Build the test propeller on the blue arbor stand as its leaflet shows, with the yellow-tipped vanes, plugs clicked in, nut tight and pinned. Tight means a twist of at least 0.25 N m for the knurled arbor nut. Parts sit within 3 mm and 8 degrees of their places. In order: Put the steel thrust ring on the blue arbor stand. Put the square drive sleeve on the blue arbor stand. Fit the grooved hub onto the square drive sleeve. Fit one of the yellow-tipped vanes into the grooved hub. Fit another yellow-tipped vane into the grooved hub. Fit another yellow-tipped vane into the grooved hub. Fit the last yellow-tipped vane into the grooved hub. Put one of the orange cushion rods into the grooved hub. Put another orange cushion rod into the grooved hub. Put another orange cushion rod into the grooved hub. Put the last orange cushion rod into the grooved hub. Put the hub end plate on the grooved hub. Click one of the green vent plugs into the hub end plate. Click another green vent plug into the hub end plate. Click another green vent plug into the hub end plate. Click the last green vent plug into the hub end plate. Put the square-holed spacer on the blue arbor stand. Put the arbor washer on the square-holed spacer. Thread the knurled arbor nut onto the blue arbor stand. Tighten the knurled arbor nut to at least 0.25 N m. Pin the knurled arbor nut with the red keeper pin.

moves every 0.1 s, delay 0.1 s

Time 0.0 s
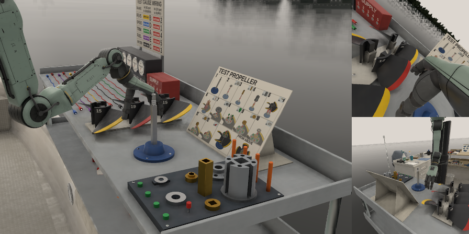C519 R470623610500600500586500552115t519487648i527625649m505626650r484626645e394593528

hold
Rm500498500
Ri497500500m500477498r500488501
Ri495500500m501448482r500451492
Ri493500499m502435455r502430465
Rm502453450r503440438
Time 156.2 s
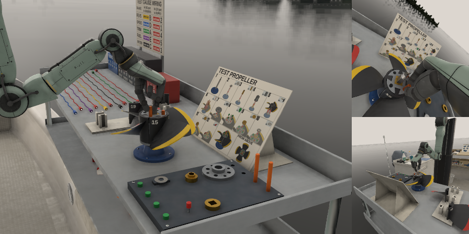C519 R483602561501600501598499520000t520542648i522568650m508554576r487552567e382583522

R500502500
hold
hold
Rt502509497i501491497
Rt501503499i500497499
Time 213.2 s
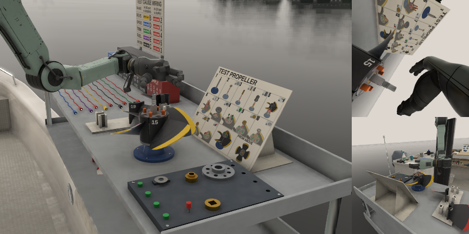C519 R492583571518511402598494517101t519498649i530617651m508619650r487548580e399573553

R519509477517496505500t500511500i500490499m500489500
R519510478517496505500t500511500i500490500m500489500
R519512479517496505500t500506500i500490500m500489500
R519513479517497505500t500503500i500490500m500489500
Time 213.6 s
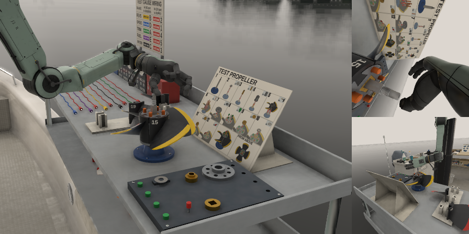C519 R501588562521537410598497521074t519512649i530605650m508605650r487548580e399576545

R519515478516497506500t500503500i500495500m500495500
R519515478516496506500t500503500i500495500m500496500
R518515478517496505500t500503500m500498500
R518516477517496505500i500498500
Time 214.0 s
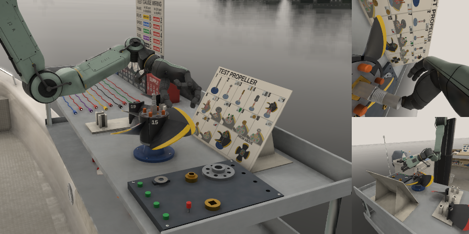C519 R509595553520560423597500526061t519516649i530596650m508596650r487548580e401577538

R519516477517497506500t501511499i500495500m500494499r500500498
R519516477517497506500t500501500i501500500m500499500r500500501
R519516478517496506500m500501500r500500501
R519517477517496506500i500502500r500500501
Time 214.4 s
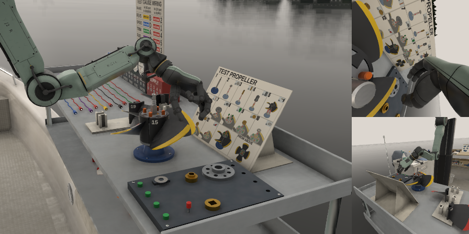C519 R518603544517580442595502531049t520523648i530591650m508591649r487548579e404578532

R520517477516497506500
R519517477516497506500
R519517477517497505500
R520517477517497505500
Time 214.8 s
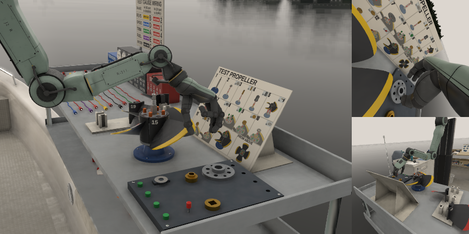C519 R526611535511593464593503536056t520518649i531593650m508594650r487548580e411576525

R520518477517496506500
R519520477517496506500
R518524478516497505500
R512529485511499503500
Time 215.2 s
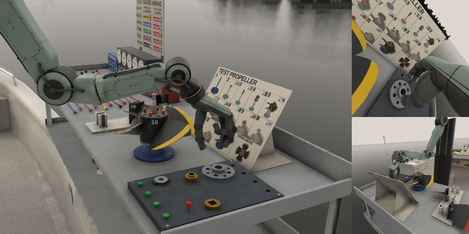C519 R534620526503599489591501542056t519518649i530593650m508594650r487548580e421571517

R506531492505500501500
R501526498502500500500
R499519501
R499513501
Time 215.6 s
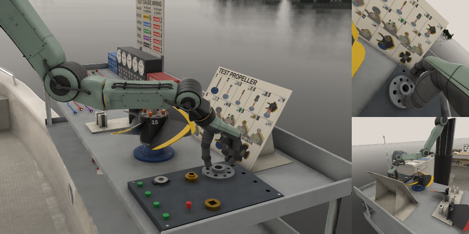C519 R538632522500600501590500543056t519518649i530593650m508594650r487548580e427567513

R500508501
R500504500
hold
hold
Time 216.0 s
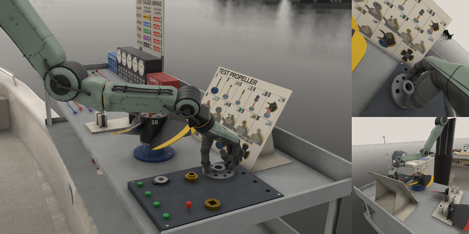C519 R538636522500600501590500543057t520518649i530593650m508594650r487548580e428567513

hold
Rt499501500
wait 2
R499503501499499500500
R499504502
R499504501500499500500
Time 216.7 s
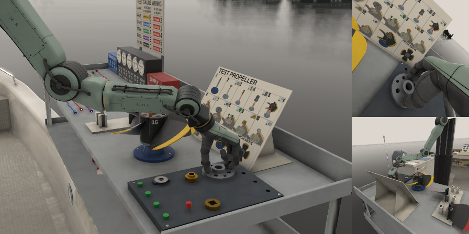C519 R538636522500600500590500543057t520518649i530593650m508594650r487548580e428567513

hold
Rt500502500
hold
Ri501499500m500498500
Rt500505500i500495500m500495500
